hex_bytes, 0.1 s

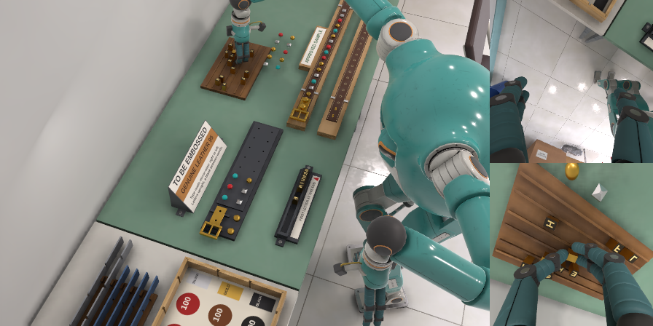R -16 1354 1459, -1 100 -4, 25 -4 -97, 7, tips 0 -13 145, 12 9 146, -12 13 147. L 258 1159 523, 0 100 0, -9 0 100, 126, tips 0 75 145, 12 -74 147, -12 -74 147. Base. Camera 1394, 0 80 60, 100 0 0

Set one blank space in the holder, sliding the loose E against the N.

7F880977380080181DFFF800800800800800800800800800800800800800800800000800800800800800800800800800800800800
